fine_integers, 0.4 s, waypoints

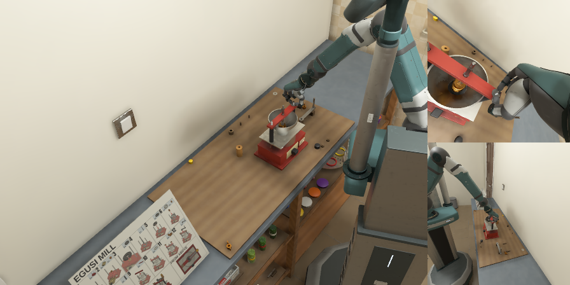R 332 434 219, -5 -10 -99, 54 84 -11, 9, tips 18 28 107, 18 59 107, 6 44 65. Base. Camera -1022 279 1378, 66 26 -71, 28 -96 -8
33195,43355,21859,-8745,-29906,1773,855,1756,2805,10684,1824,5904,10742,639,4414,6494,0,0,0

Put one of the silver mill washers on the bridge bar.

33203,43362,21837,-8748,-29910,1777,1203,1748,2449,10737,1824,6255,10744,637,4415,6574,1,0,1
